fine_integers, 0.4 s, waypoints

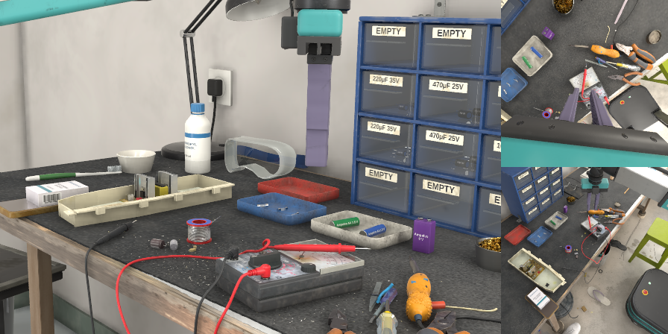R 743 130 162, 0 0 -100, -75 -66 0, 28. Camera 113 -454 324, 65 73 -21, 75 -67 1
74293,13035,16163,28594,-12996,-39,2759

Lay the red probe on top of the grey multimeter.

done
